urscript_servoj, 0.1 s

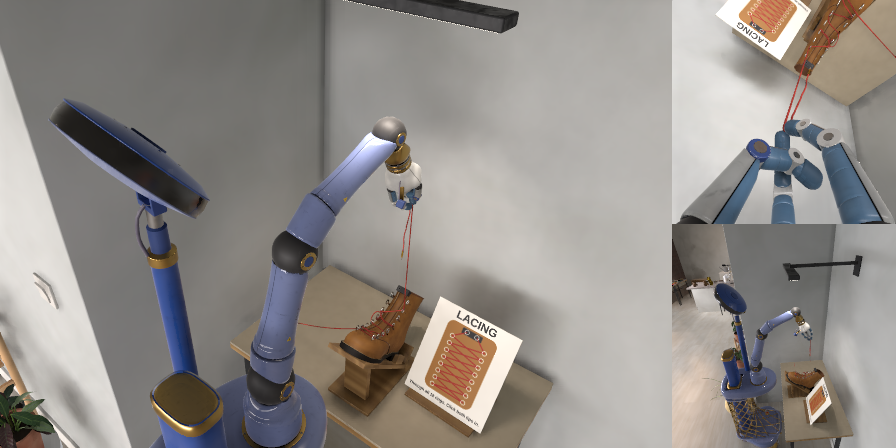R joints 1 9 -9 54 2 92 -98, 522 -62 1428, 44 -6 -90, 2 100 -6, 13, tips 0 28 100, 9 4 147, -6 1 145. Torso joints 583. Base. Camera -517 -618 2174, 65 50 -57, 62 -79 2
servoj([0.0129, 0.1507, -0.1556, 0.9358, 0.0346, 1.5974, -1.7152])
rq_move(231)
set_thumb([0.000, 0.028, 0.100])
set_index([0.009, 0.004, 0.147])
set_middle([-0.006, 0.001, 0.145])
set_torso([0.583])
set_base([0.000, 0.000, 0.0000])

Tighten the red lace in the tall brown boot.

servoj([0.0423, 0.1634, -0.1671, 0.9721, 0.0472, 1.6005, -1.7546])
rq_move(255)
set_thumb([0.000, 0.027, 0.098])
set_index([0.004, 0.002, 0.144])
set_middle([-0.003, 0.002, 0.144])
